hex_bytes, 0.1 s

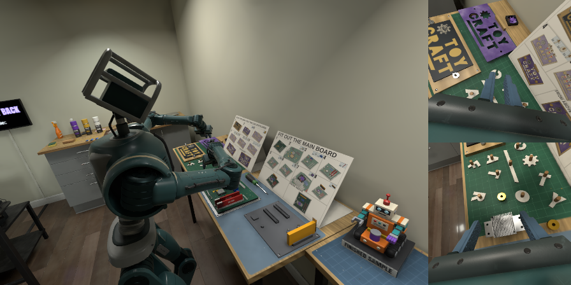R -91 543 1044, -23 76 61, 94 0 35, 78. L -103 456 1315, 21 75 63, 95 0 -31, 18. Base. Camera 643, -5 36 93, 99 13 0

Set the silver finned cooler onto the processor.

7C57F98458128037EC4AA800800800800800800D69800800800
